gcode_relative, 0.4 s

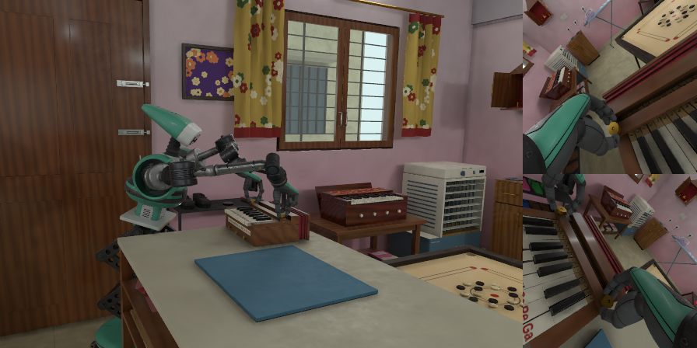R 616 -403 115, -1 0 -100, 48 88 0, 21, tips 16 28 125, 24 65 125, 6 64 125, -10 40 66, -21 39 59. L 492 -161 120, 2 -1 -100, -86 -51 -1, 23, tips 14 -26 124, 24 -64 125, 6 -65 125, -10 -40 66, -22 -39 60. Base. Camera 623 -1916 466, -6 99 -13, 100 6 2

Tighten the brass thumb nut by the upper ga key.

T1 G91 G1 X-0.1 Y0.4 Z-0.2 A-0.4 B-0.1 C-26.4 S5.3
T1 M100 (thumb) 0.0 4.6 -1.6
T1 M100 (index) -0.8 -1.6 -0.7
T1 M100 (middle) 0.0 -1.7 -0.5
T1 M100 (ring) 0.1 -0.1 -1.2
T2 G91 G1 X0.4 Y-0.3 Z-0.1 A-0.2 B0.3 C-25.2 S19.2
T2 M100 (thumb) 0.1 3.6 0.2
T2 M100 (index) 0.1 7.7 0.2
T2 M100 (middle) 0.0 0.3 0.2
